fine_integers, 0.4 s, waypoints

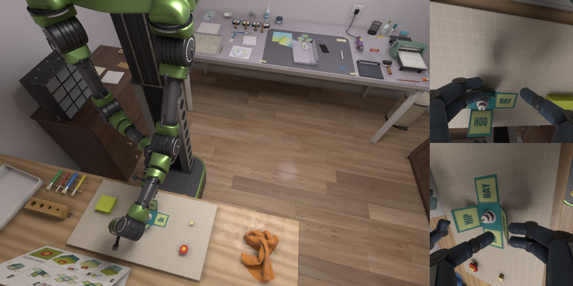R 438 125 884, 42 0 -91, -91 0 -42, 20, tips 0 -19 130, 12 18 131, -12 18 131. L 597 89 883, -14 -10 -98, 1 -99 10, 56, tips 0 37 134, 12 -36 136, -12 -36 136. Base. Camera 794 527 1940, -58 -13 -81, -22 98 0
43829,12497,88390,-19785,19842,-4361,2010,0,-1900,12951,1151,1829,13053,-1152,1811,13107,59658,8873,88266,30301,103,-2166,5577,0,3683,13445,1151,-3609,13607,-1151,-3599,13584,0,0,0

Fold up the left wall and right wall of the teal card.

44049,6933,89404,-20540,20577,-3261,5615,0,-3666,13407,1152,3642,13557,-1151,3617,13614,59657,14777,89323,30274,58,-1431,3077,0,2363,12943,1152,-2304,13086,-1152,-2276,13071,0,-1,-2
